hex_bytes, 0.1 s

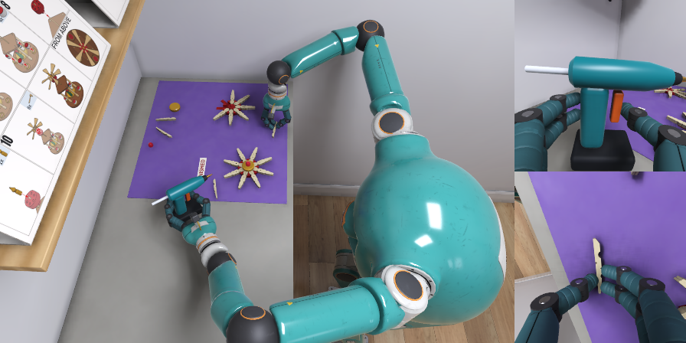R 54 1051 927, -1 100 1, -97 -1 23, 2, tips 0 -11 145, 12 9 146, -12 7 146. L -217 952 561, -52 8 85, 85 1 52, 46, tips 0 32 146, 12 -30 147, -12 -31 147. Base. Camera 1067, -1 82 57, 100 1 0

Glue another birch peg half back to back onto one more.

7FF7FD795800800800FFF800800800800800800800800800800800800800800800C1F800800800800800800800800800800800800
